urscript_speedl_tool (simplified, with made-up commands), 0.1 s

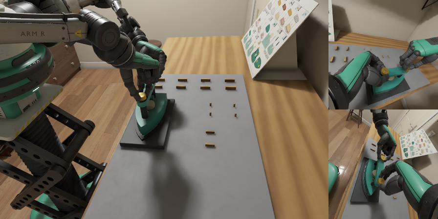R -88 299 475, 1 100 -1, 46 1 89, 15, tips 14 32 124, 24 61 125, 6 62 126, -10 42 56, -22 42 51. L -68 312 578, -15 57 -81, -98 1 18, 9, tips 17 -29 124, 16 -62 124, 7 -45 63, -10 -43 56, -22 -42 51. Base. Camera 442, -5 60 80, 100 9 0

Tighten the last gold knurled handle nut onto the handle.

right: speedl(in_tool([0.007, 0.005, 0.008, 0.04, -0.03, 1.37]), a=5)
right: rq_move(255)
right: set_thumb([0.000, 0.000, 0.000])
right: set_index([0.000, 0.000, 0.000])
right: set_middle([0.000, 0.000, 0.000])
right: set_ring([0.000, 0.000, 0.000])
right: set_little([0.000, 0.000, 0.000])
left: speedl(in_tool([0.000, 0.000, 0.000, 0.00, 0.00, 0.00]), a=5)
left: rq_move(255)
left: set_thumb([0.000, 0.000, 0.000])
left: set_index([0.000, 0.000, 0.000])
left: set_middle([0.000, 0.000, 0.000])
left: set_ring([0.000, 0.000, 0.000])
left: set_little([0.000, 0.000, 0.000])
set_base([0.000, 0.000, 0.00])
